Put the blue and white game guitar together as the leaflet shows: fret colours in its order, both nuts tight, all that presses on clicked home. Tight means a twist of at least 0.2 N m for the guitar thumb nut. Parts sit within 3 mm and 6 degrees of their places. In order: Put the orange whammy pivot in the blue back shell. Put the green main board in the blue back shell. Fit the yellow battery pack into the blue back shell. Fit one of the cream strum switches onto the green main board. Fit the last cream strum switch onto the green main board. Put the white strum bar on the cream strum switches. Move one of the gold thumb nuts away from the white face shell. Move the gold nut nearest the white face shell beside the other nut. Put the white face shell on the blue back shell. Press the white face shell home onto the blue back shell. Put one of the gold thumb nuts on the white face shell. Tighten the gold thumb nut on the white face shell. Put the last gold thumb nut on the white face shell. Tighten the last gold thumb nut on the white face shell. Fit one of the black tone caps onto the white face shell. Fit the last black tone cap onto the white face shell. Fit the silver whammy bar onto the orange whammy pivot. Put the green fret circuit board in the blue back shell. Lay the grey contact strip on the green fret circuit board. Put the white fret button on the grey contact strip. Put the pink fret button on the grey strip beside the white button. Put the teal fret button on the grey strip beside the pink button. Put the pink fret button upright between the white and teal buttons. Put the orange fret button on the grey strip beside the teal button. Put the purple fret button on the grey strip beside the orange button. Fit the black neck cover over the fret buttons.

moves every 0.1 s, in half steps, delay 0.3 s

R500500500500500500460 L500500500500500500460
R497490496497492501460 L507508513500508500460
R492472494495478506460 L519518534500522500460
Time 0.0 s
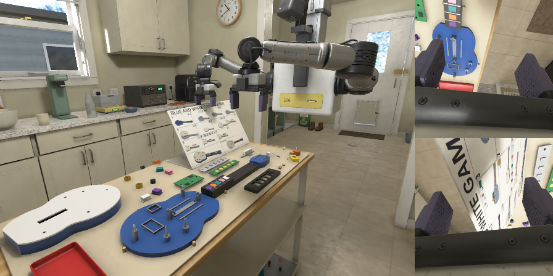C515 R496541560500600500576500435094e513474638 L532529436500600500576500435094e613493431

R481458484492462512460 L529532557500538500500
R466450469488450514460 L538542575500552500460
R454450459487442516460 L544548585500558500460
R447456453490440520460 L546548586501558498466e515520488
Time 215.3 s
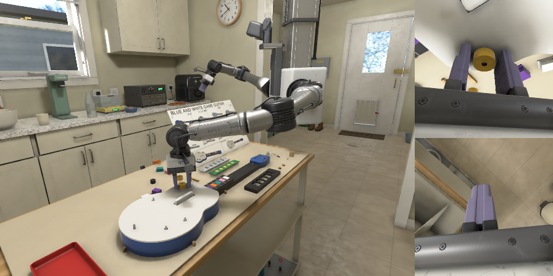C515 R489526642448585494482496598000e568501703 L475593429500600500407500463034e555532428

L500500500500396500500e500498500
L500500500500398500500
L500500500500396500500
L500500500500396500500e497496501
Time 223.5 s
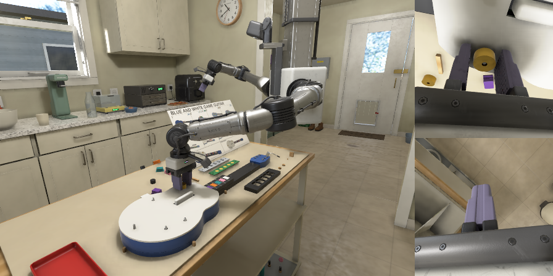C515 R489526642448585494482496598000e568501703 L475593429500600499461500408034e555532427

L500500500500396500500
L500500500500396500500
L500500500500398500500e500496500
L500500500500398500500
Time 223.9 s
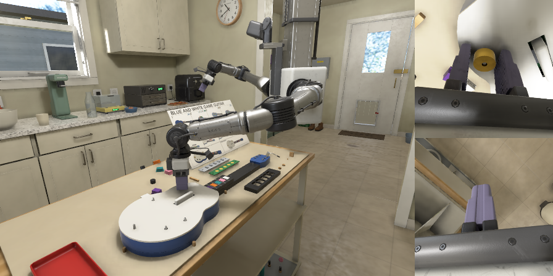C515 R489526642448585494482496598000e568501703 L475593429500600500537500407034e555532427

L500500500500396500500
L500500500502396501500e503496499
L500500500500396500500
L500498500500396500500
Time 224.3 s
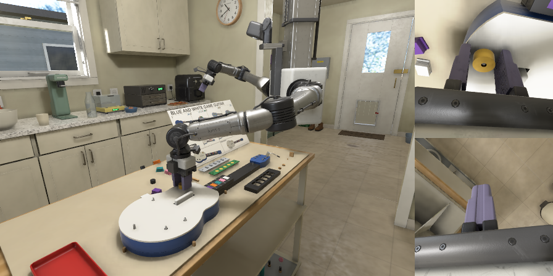C515 R489526642448585494482496598000e568501703 L474593429500600500592500460034e555532427

L500500500500398500500
L500500500500398500500e497496501
L500500500500400500500
L500500500502432501500
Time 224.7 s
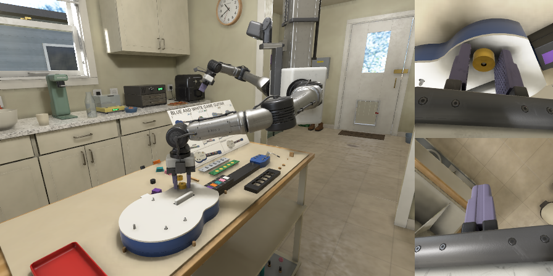C515 R489526642448585494482496598000e568501703 L475593429500600500593500537034e555532428

L502502501500472500500
hold
hold
hold
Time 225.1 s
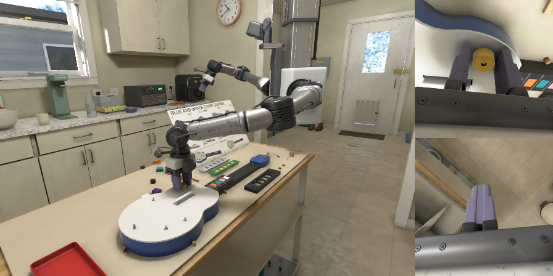C515 R489526642448585494482496598000e568501703 L475593429500600500564500577034e555531427

hold
L500500500500500500466
hold
hold
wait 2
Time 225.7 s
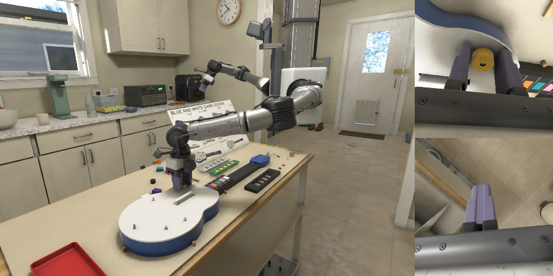C515 R489526642448585494482496598000e568501703 L475593429500600500563500577034e555531428

hold
hold
hold
L500500500500518500500
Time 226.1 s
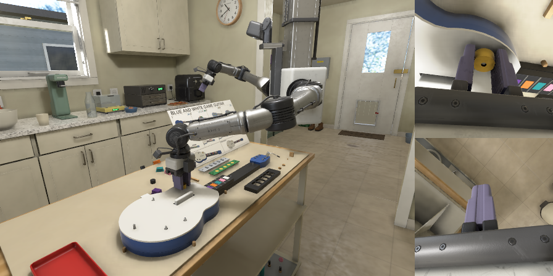C515 R489526642448585494482496598000e568501703 L474593429500600500563500577024e555531428

L500500500500560500500
L500500500500594500500e500496500
L500500500500606500500
L500500500500596500500
L500500500500568500500
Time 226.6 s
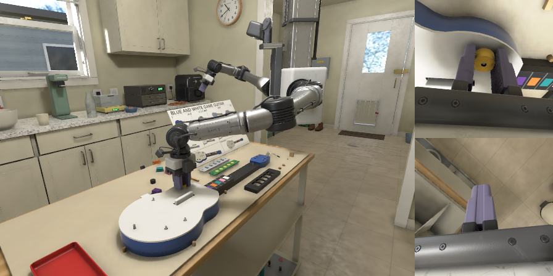C515 R489526642448585494482496598000e568501703 L474593429500600500589500546024e555531428

L500500500500546500500
L500500500500538500500
L500500500500536500500
L500500500500534500500
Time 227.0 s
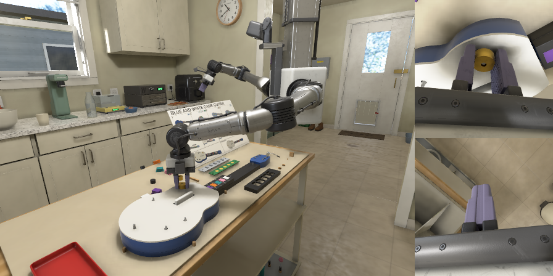C515 R489526642448585494482496598000e568501703 L475593429500600500600500493024e555532427

L500500500500546500500e500494500
L500500500500574500500
L500500500500598500500
L500500500500606500500
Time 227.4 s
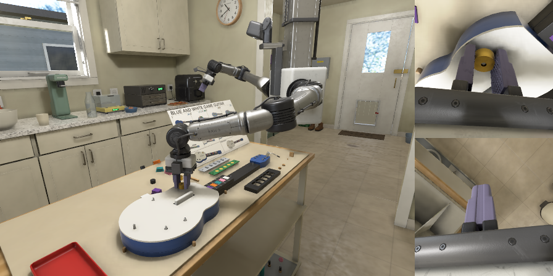C515 R489526642448585494482496598000e568501703 L475593429500600500595500469024e555531427

L500500500500608500500e497496501
L500500500500608500500
L500500500498596499500
L500500500500570500500
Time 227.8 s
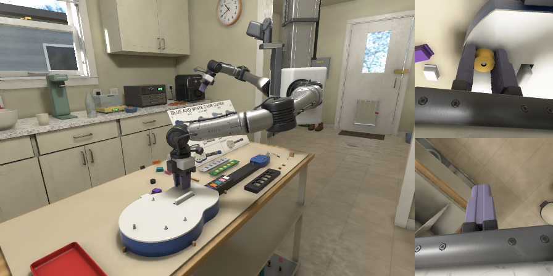C515 R489526642448585494482496598000e568501703 L475593429500600500550500413024e555531427

L500500500500546500500
L500500500500536500500
L500500500500536500500
L500500500500536500500
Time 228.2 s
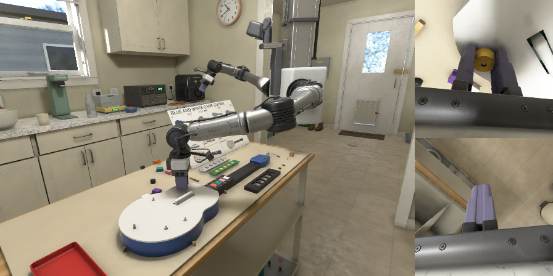C515 R489526642448585494482496598000e568501703 L475593429500600500490500401024e555532427

L499500502500546500500e497494501
L499500502500574500500
L500500500500586500500
L500500500500568500500
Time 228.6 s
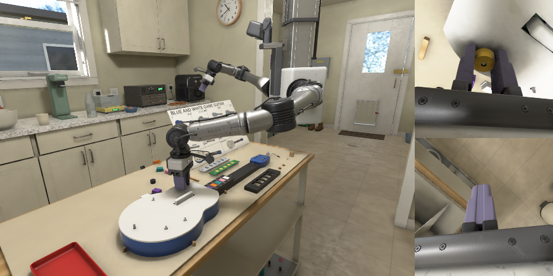C515 R489526642448585494482496598000e568501703 L475593428500600500463500407024e555532428

L500500500499546502500
L499500502499536502500
L499500502500536500500
L499500502500536500500
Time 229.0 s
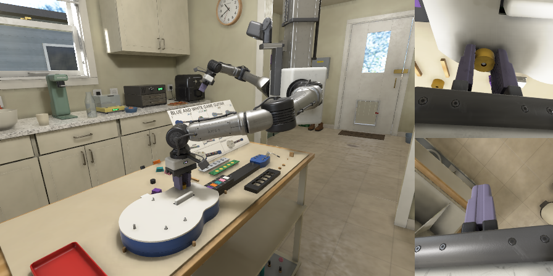C515 R489526642448585494482496598000e568501703 L475593428500600500418500442024e555532427

L499500502500546500500e497492501
L499500502499574502500
L499500502499590502500
L499500502500582500500
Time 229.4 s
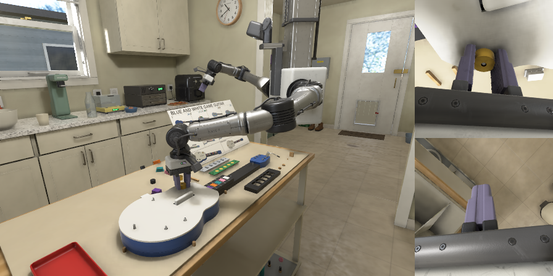C515 R489526642448585494482496598000e568501703 L475593428500600500407500464024e555532428

L500500500500562500500
L500500500500488500500
hold
hold
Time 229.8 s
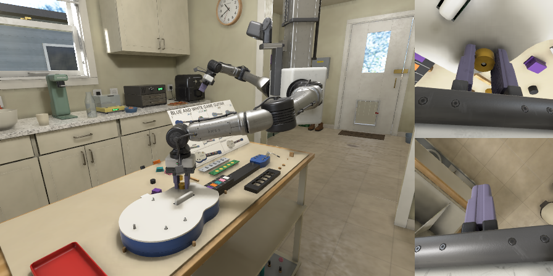C515 R489526642448585494482496598000e568501703 L474593428500600500403500526024e555532428

hold
hold
L500500500500516500500
L500500500500532500500
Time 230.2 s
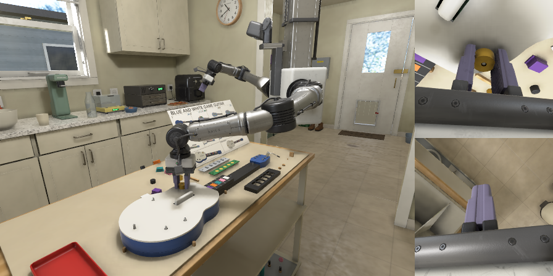C515 R489526642448585494482496598000e568501703 L475593428500600500401500512024e555532428

L500500500500540500500
L500500500500538500500
L500500500500526500500
hold
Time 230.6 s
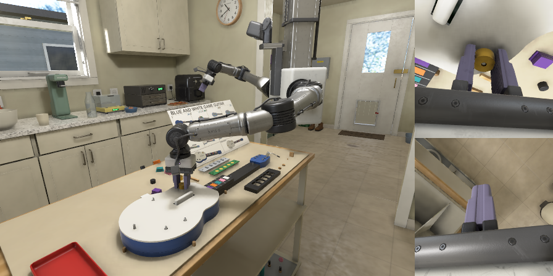C515 R489526642448585494482496598000e568501703 L474593428500600500404500530024e555533428

hold
L500500500500502500520
hold
hold
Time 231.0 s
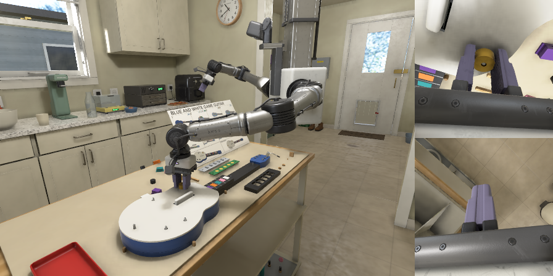C515 R489526642448585494482496598000e568501703 L474593428500600500408500539024e555533428

hold
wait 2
L500498500
L500490500e498488499
L499480502501496503500
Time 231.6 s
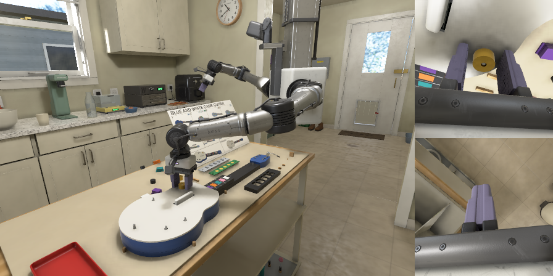C515 R489526642448585494482496598000e568501703 L474593428500600500408500540044e555533428

L498468508503476508500
L497460519505454516500
L496468534508442520500
L495482545511438519500
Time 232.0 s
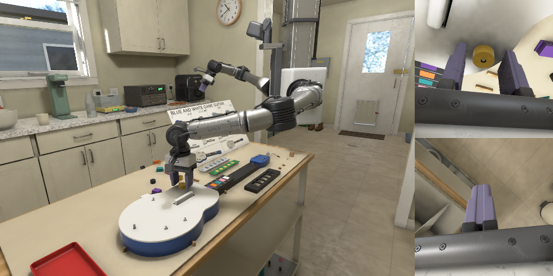C515 R489526642448585494482496598000e568501703 L474590429499600500407499537044e556530426

L493496553515438519500
L494504555517438520500e519504489
L495508554520438519500e516500490
L496508552522440518500
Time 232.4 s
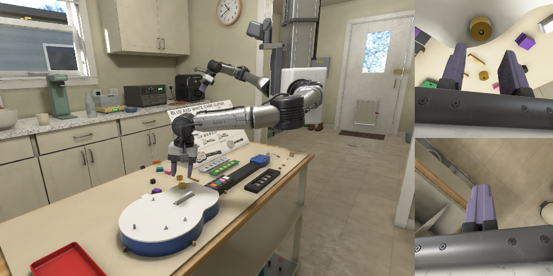C515 R489526642448585494482496598000e568501703 L473584437483599503402484493044e562530423

L496510552525440517500
L493510553527440518500
L493512553529442517500
L496512552532444516500
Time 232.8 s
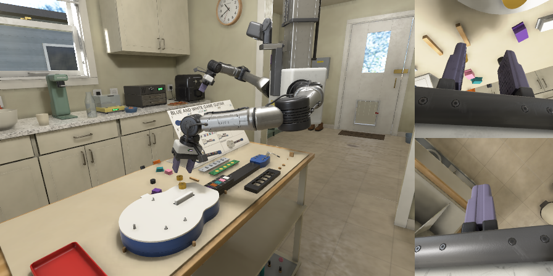C515 R489526642448585494482496598000e568501703 L472586449468594506418475448044e565531421

L496512552535444515500
L497510550535446515500
L497508541529458513500
L496506529522470509500
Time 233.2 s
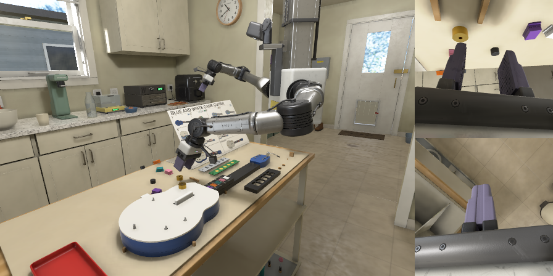C515 R489526642448585494482496598000e568501703 L471589460452587509452483414044e566535421

L499504515513484505500
L500500504
hold
L500500500500500500500
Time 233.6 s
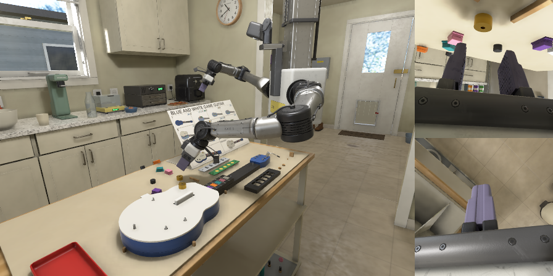C515 R489526642448585494482496598000e568501703 L471590468442581511480499402044e566539421

hold
hold
L494510499
L488522501
L480534503
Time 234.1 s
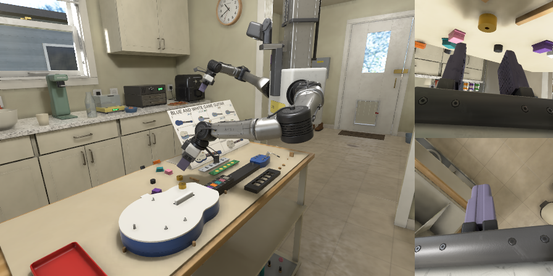C515 R489526642448585494482496598000e568501703 L471590468442581511481500402044e566539421

L475542505e475512519
L476538503
L480528503
L488518501
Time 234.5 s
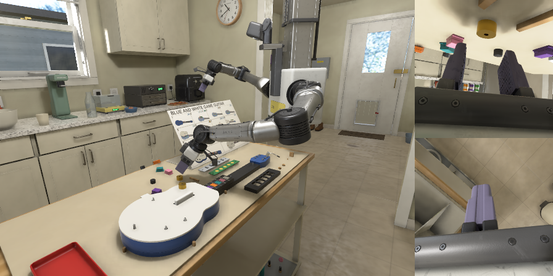C515 R489526642448585494483496598000e568501703 L467596469442581511481500402044e562541424

L495508502
L498504499
hold
hold
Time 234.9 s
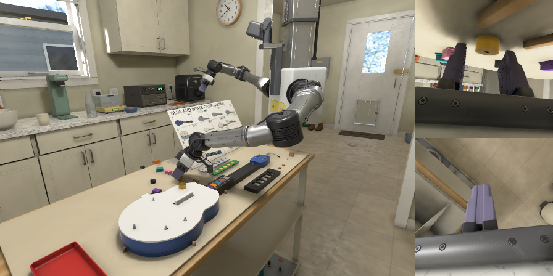C515 R489526642448585494482496598000e568501703 L464602469442581511481500402044e559543426

hold
hold
hold
L497498501
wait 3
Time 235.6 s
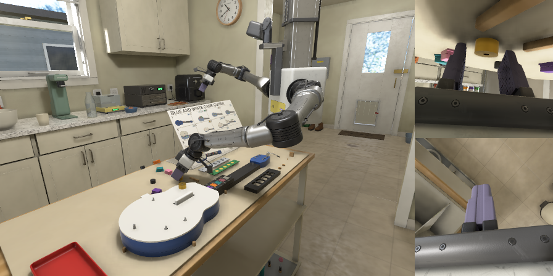C515 R489526642448585494482496598000e568501703 L463602469442581511481500402044e559543426

L500500500500500500460
L500500500500500500460
L500500500500500500460
L500500500500500500460
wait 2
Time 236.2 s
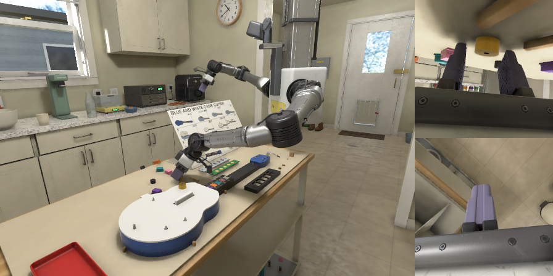C515 R489526642448585494482496598000e568501703 L463602469442581511481500402032e559543426

hold
hold
L500494500
L500484500501498498500
L504464493502492496500
